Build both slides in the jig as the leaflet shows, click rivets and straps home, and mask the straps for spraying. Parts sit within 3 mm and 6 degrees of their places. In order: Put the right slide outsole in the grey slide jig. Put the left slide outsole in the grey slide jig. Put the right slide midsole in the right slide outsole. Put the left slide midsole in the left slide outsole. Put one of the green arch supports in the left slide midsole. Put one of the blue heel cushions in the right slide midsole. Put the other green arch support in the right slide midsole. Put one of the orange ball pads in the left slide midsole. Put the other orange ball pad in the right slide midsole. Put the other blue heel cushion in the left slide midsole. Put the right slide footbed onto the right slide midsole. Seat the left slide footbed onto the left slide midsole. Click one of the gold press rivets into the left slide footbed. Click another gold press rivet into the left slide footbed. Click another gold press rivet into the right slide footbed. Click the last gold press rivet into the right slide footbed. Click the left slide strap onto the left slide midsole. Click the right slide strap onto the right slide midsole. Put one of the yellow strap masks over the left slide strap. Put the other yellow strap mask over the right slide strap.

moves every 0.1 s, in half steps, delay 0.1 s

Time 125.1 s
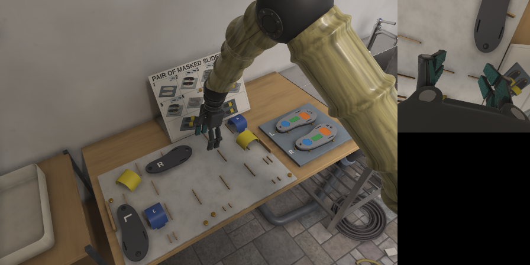C545 R493688426484598492449499586081e533541357

R376502453505494491500e413548420
R379504455505494491500
R389504459505496495500
R401510463503498496500
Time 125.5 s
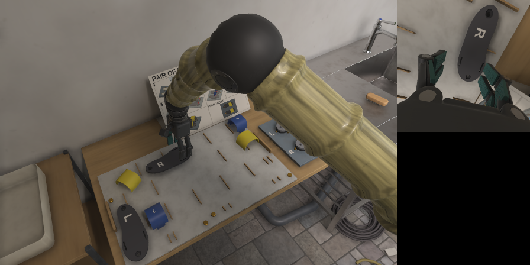C545 R466689416493600495445500584081e513551339

R431522475
R460532486e475534492
R483528493
R494518497
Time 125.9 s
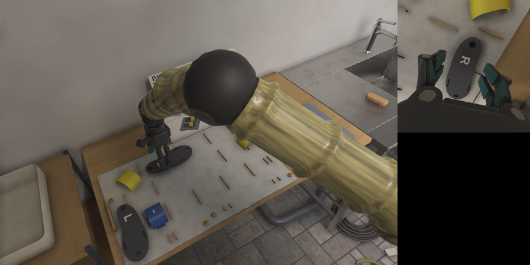C545 R450694410495600496445500583081e504561334

R500510500
R502508500
R500506500
R500504500
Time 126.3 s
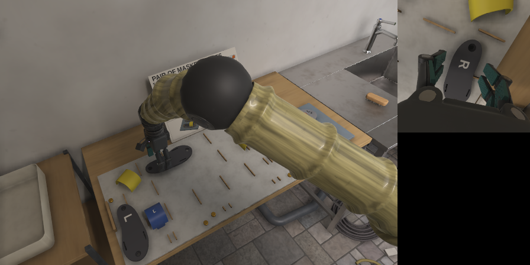C545 R450697410494600496444500583081e504562334

hold
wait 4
R500500500
hold
hold
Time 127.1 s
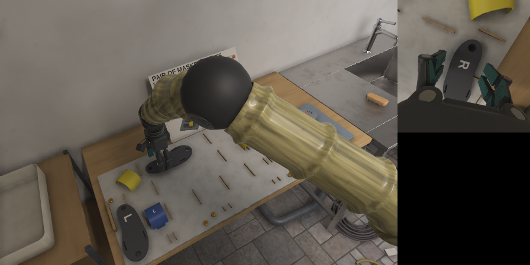C545 R450697410494600496444500583081e504562335

hold
R500512500
R500524500502500500500
R500528500
R500522500
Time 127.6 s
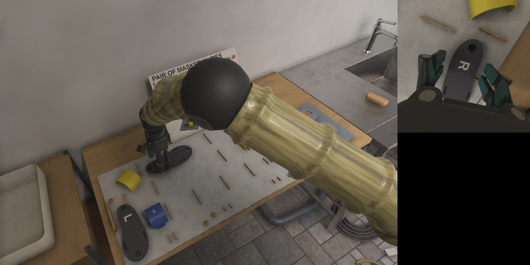C545 R450700411494600497444499583081e504564336

R500510500
R500502500500500502480
hold
R500500498
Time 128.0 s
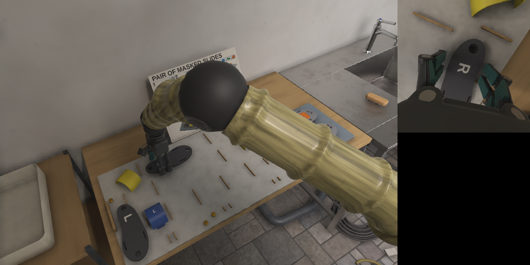C545 R449703411494600497444499583081e503565337

R498500498
R498496498
R502478498e502490486
R512456502
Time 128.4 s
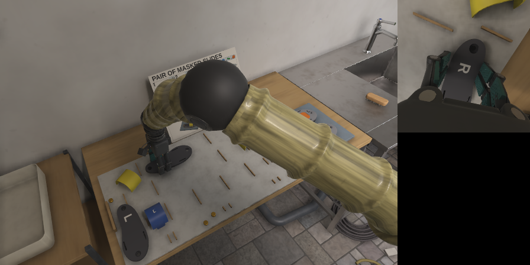C545 R449703410493600497444499583065e503565337

R538448506
R568454508
R599470513500500498500e541444508
R621482516e546446515
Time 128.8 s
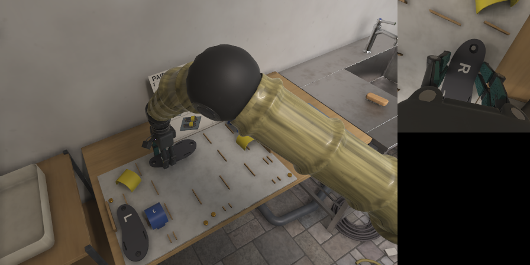C545 R457694412493600497445498583065e508556336

R631490518500502498500e551448526
R633492518501504496500e550452528
R635492519e552456530
R631494518501502496500e554462532
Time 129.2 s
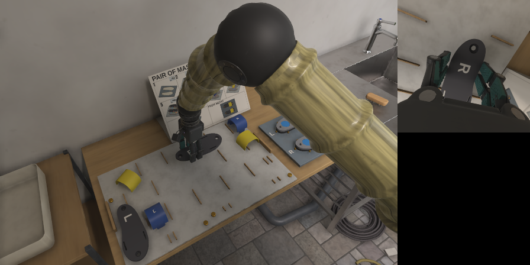C545 R484691415494600498446498584065e520544341

R631494518501502496500e555464535
R633492518501502496500e557466535
R631492518501502496500e559468535
R631494518501502496500e561472538
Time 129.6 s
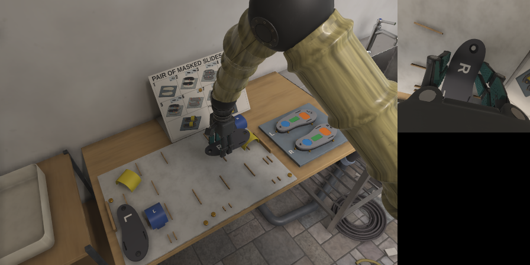C545 R513689419495600498447499585065e533536349

R635494519501504496500e563474538
R632492520501504496500
R633492518501502496500
R633492518501502494500e566484534
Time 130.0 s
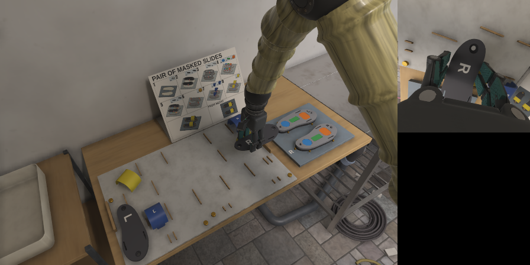C545 R541688423497600499449499586065e548529358

R632492520e560488529
R632492520501502496500e564488530
R633492518501502496500
R633494518501504496500
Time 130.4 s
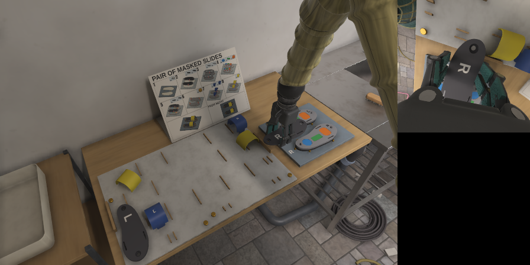C545 R569686427498600499450500586065e565525366

R619496518
R601502515e555502527
R571516511e534510529
R542526506e521516532
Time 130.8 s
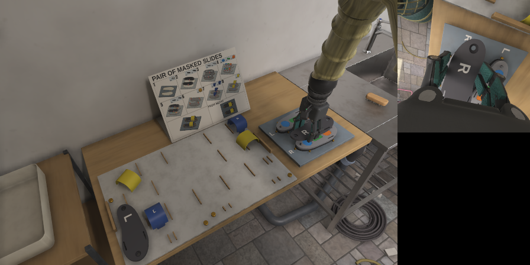C545 R595686431499600499451500587065e582524372

R518524503e509514524
R506516501e502510512
R500510500e501508508
R498506498e501504506
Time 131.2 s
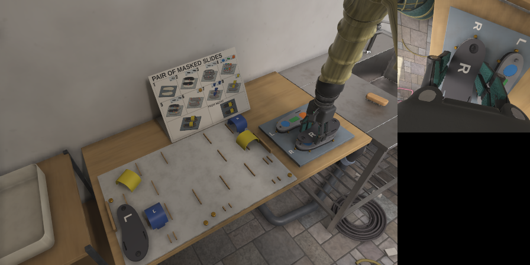C545 R601691432500600499451501587065e585527378

R498504498e501502504
R500504500e501502504
Re500502502
R500500500
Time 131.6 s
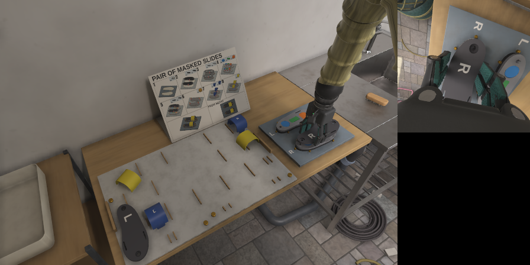C545 R601693432500600499451501587065e585528379

hold
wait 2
R498512500498500498500
R498522500499500496500
R498520500
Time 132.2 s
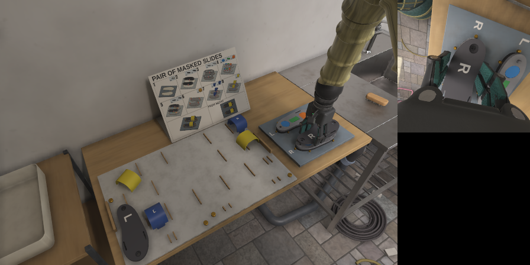C545 R601694432501600499451501587065e584529380

R498512500
R500506498
R500506498500500500500
R498506498
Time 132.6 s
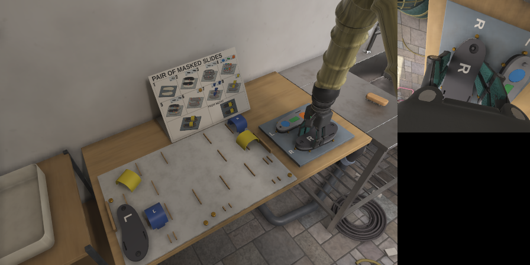C545 R601697432502600499451502587065e583531383

R500506500
hold
R500500498
hold
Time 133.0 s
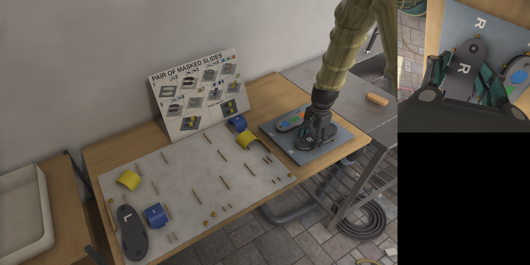C545 R601698432502600498451502587065e584532383

hold
hold
R500500498498500500510
hold
hold
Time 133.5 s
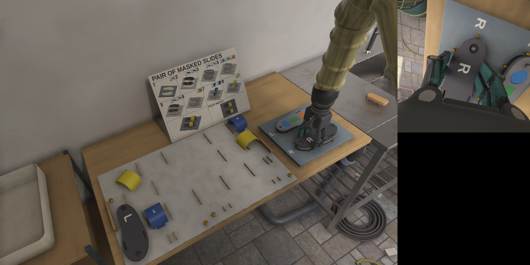C545 R601699432502600498451503587069e583532383

hold
R498488498
R496466497
R482454487
